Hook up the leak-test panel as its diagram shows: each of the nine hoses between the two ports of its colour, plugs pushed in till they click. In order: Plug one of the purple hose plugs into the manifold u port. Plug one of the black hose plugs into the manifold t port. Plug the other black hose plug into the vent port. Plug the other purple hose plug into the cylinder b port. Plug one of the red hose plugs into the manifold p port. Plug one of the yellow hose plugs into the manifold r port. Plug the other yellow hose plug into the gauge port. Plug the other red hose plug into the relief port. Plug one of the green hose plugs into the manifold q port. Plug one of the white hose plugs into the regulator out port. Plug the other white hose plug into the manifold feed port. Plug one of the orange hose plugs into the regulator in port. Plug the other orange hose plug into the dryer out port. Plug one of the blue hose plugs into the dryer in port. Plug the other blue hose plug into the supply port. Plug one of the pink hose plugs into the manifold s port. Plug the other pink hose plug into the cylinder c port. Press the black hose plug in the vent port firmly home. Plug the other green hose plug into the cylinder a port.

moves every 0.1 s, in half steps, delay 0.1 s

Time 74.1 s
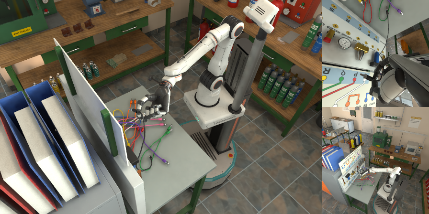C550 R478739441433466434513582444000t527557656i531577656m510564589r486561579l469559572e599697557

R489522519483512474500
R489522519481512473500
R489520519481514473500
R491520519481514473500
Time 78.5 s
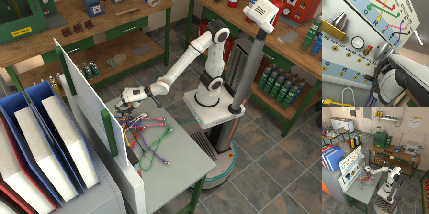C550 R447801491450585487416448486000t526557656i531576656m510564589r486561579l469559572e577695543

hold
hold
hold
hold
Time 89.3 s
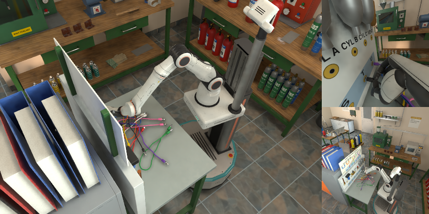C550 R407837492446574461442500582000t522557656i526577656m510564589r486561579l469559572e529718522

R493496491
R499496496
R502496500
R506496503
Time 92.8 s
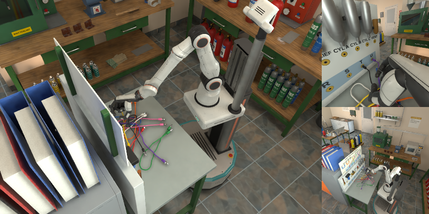C550 R438825499468577445413498548011t524543655i525590656m509561605r486557594l470555584e554701538

R520502484500478498500
R520502484500478498500
R520504482502478500500
R523504481502476500500
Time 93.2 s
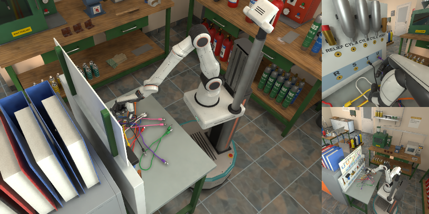C550 R442826495477578442406497534011t524543655i525590656m509561605r486557594l470555584e554700540

R523504481502474498500
R523504479502474498500
R525504477502472500500
R529504476502468500500
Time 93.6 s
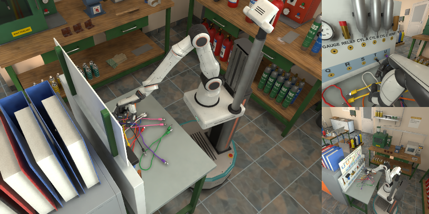C550 R448827490488580441401497516011t524543655i525590656m509561605r486557594l470555584e554701540

R532506474502466498500
R532506472502464498500
R530506472502464498500
R530506472502466498500
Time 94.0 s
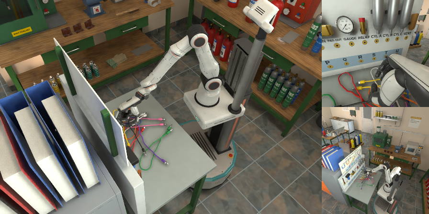C550 R455829485503581442400497491011t524543655i525590656m509561605r486557594l470555584e551701541

R530504472502466498500
R532504470502464498500
R534504470502466500500
R536506468502470500500
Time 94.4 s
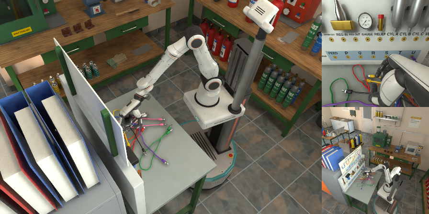C550 R463831478519582447406499465011t524543655i525590656m509561605r486557594l470555584e547703540

R534506468500476498500
R530504474500486498500
R520502484
hold
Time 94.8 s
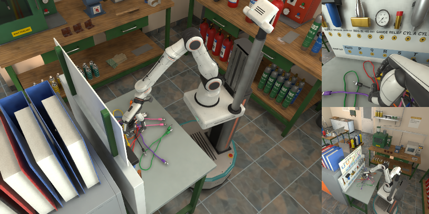C550 R471832472529583452414501449011t524543655i525590656m509561605r486557594l470555584e546704538

R502498498
hold
hold
hold
R505512493t500505500i500495500
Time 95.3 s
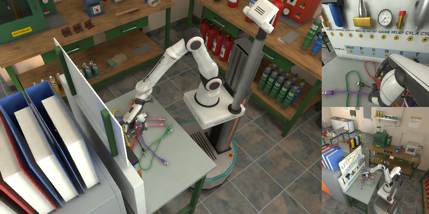C550 R472832471529583452414501449011t524543655i525590656m509561605r486557594l470555584e546704538

R511526481
R513534476500502500500i501495500
R513534476t500501499i500498499
R513534476500504502500t501507496i502492496m500500497r500500497l500500497
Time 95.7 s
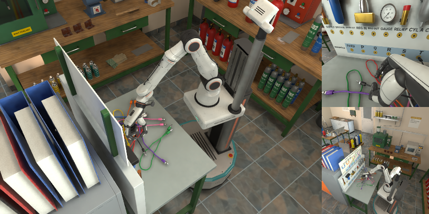C550 R473837468529583452414501449005t524548655i525586657m509561605r486557594l470555584e543706535

R511532475t500498500i500499500m500500501r499500500l500500501
R511532475t501504498i501494498m500500499r500500499l500500499
R511532477498502500500t500497502i499503502m500501502r500500502l500500502
R508528485
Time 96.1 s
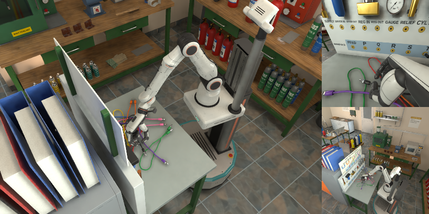C550 R476845462528583452413501451001t525550653i526582655m509561604r486557593l470555584e539709531

R507524491t499498502
R504520497500502502500
R502516498
R502510500
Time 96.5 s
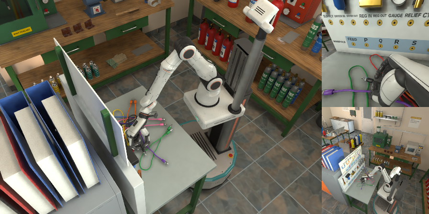C550 R477851459527583451412500452003t524549655i526584656m509562605r486557594l470555585e536712529

hold
hold
Rl501500500
hold
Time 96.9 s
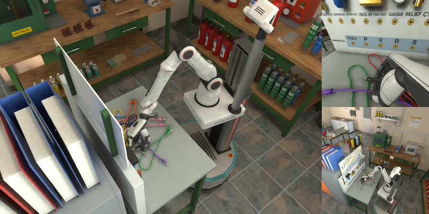C550 R477852459526583451412500452003t524549655i526584656m509562605r486557594l470555585e535712528

Rt500505500i500496500
Ri500495500
Rt500505500
Rt500504500i500495500
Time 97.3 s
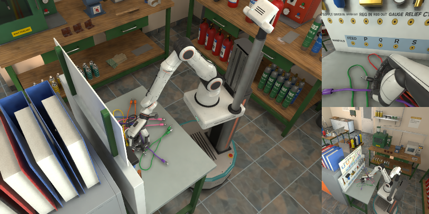C550 R477852459526583451412500452000t524552655i526582657m509562605r486557594l470555585e535712528

Rt500499500i500498500
Rt501503498i501495498m500500499r500500499l500500499
Rt501510495i502489494m500500496r500500496l500500496
Rt502516492i503485491m500500495l501500496
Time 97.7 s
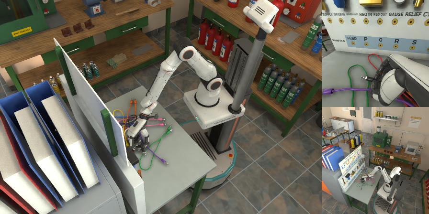C550 R477852459526583451412500452000t524553655i526580657m509562605r486557593l470555585e535712528

Rm500500495r500500496l501501496
Rm500500496r500500496l501501496
Rm500500496r500500496
Rm500500496r500501496l500501497
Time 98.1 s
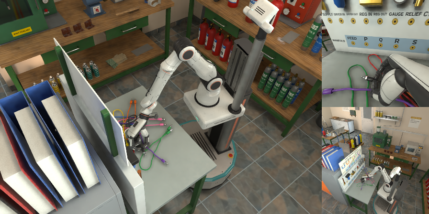C550 R477852459526583451412500452000t524553655i526579657m509562599r486557588l470556579e535712528

Rm500500496r500501496l500501497
Rm500500496r500501496l500501497
Rm500500496r500501496l500501497
Rm500501496l500501497
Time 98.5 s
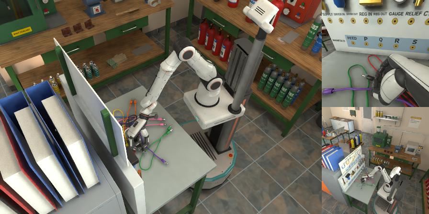C550 R477853459527583451412500452000t525557653i526576655m509562593r486558583l470558575e535712528

Rr499502498
R502492500m500501498r499502498l500501499
R502480500l500501499
R502468502t502509496i502491496m500501499r500502498
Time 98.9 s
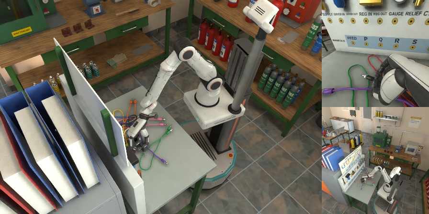C550 R477852459527583451412500452000t525557653i527576655m509563589r486560580l469559573e535712528

R502464502t501505498i501495498
R502470502i501494498
R502484500
R502494500
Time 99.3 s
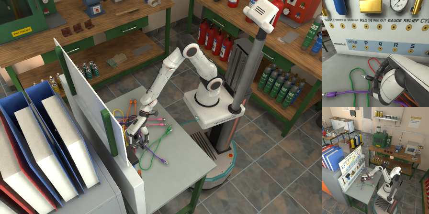C550 R477846459526583451412500452000t525556654i527577656m509564588r486561579l469560572e540709530

hold
hold
hold
R502474502
R499448504497500504500
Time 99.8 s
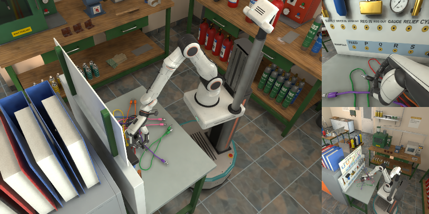C550 R477845459527583451412500452000t524556654i526576656m509564588r486561579l469560572e540708530

R492430517497508510500t501507497m500500501
R482428530494516513500t501508496i501492496r499500500
R475436539492524515500t501507497i501493497
R468450544492528515500t501508496i501492496
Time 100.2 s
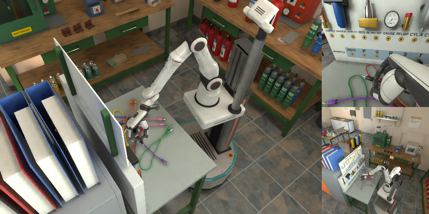C550 R474832462518583447410493458000t524556654i526576656m509564589r486561579l469560572e551702535

R466458544494530515500t502510495i502491495
R467462540496530516500t501511494i502489494
R467462540498530516500t502513493i503488493
R464462542498530514500t502514493i503487493
